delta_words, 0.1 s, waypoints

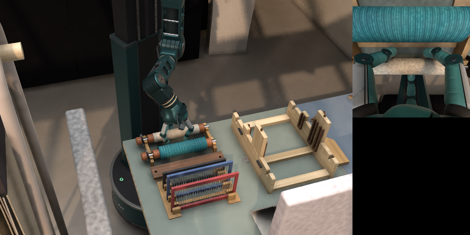R 16 1198 1137, 2 100 -6, -98 4 22, 61, tips 0 -42 153, 31 18 153, -33 19 153. Base. Camera 1238, 1 70 72, 100 -2 0

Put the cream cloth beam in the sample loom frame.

R near 2 tipaway 0 close 14t500513500i489494500m498500500 B501500500
